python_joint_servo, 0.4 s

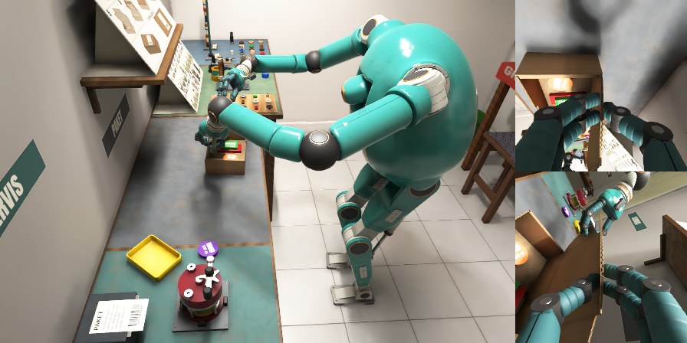R joints 48 45 -22 82 123 -49 -54, 600 -110 215, 34 93 -13, 32 1 95, 0, tips 0 -7 145, 12 8 146, -12 6 147. L joints 79 52 -56 78 91 -60 -139, 630 115 159, 27 -50 -82, 96 13 24, 0, tips 0 8 144, 12 -7 147, -12 -6 146. Torso joints 454. Base. Camera 448 1083 838, 2 -77 -63, -100 -3 0
right.servo_j([0.839, 0.780, -0.384, 1.430, 2.152, -0.850, -0.946])
right.gripper.move(0.000)
right.move_thumb(0.000, -0.007, 0.145)
right.move_index(0.012, 0.008, 0.146)
right.move_middle(-0.012, 0.006, 0.147)
left.servo_j([1.376, 0.902, -0.977, 1.368, 1.595, -1.047, -2.423])
left.gripper.move(0.000)
left.move_thumb(0.000, 0.008, 0.144)
left.move_index(0.012, -0.007, 0.147)
left.move_middle(-0.012, -0.006, 0.146)
torso.move(0.454)
base.move(0.000, 0.000, 0.000)

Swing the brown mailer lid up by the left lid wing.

right.servo_j([0.912, 0.835, -0.455, 1.415, 2.152, -0.872, -0.682])
right.move_thumb(0.000, 0.014, 0.133)
right.move_index(0.012, -0.011, 0.136)
right.move_middle(-0.012, -0.012, 0.139)
left.servo_j([1.377, 0.902, -0.978, 1.371, 1.593, -1.046, -2.420])
left.move_thumb(0.000, -0.013, 0.133)
left.move_index(0.012, 0.010, 0.138)
left.move_middle(-0.012, 0.012, 0.137)
